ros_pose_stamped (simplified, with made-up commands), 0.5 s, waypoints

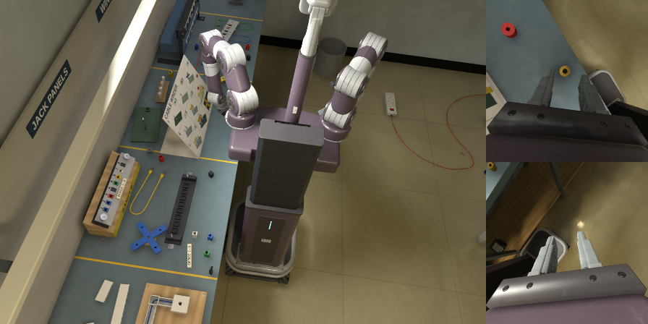R 305 -186 193, 34 37 -87, 73 -68 -1, 36. L 324 243 73, 40 -35 -85, -66 -75 0, 43. Base. Camera -1006 120 1553, 57 2 -82, 12 -99 6
right_pose: {position: {x: 0.3046, y: -0.1865, z: 0.1929}, orientation: {x: -0.887, y: -0.384, z: -0.235, w: 0.106}}
right_gripper: {position: 0.0362}
left_pose: {position: {x: 0.3240, y: 0.2433, z: 0.0734}, orientation: {x: 0.898, y: -0.340, z: 0.260, w: 0.098}}
left_gripper: {position: 0.0430}
base: {forward: 0.0000, left: 0.0000, turn_left: 0.000}

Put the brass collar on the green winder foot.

right_pose: {position: {x: 0.3045, y: -0.1868, z: 0.1928}, orientation: {x: -0.887, y: -0.384, z: -0.235, w: 0.106}}
left_pose: {position: {x: 0.3259, y: 0.2486, z: 0.0636}, orientation: {x: 0.902, y: -0.333, z: 0.259, w: 0.092}}
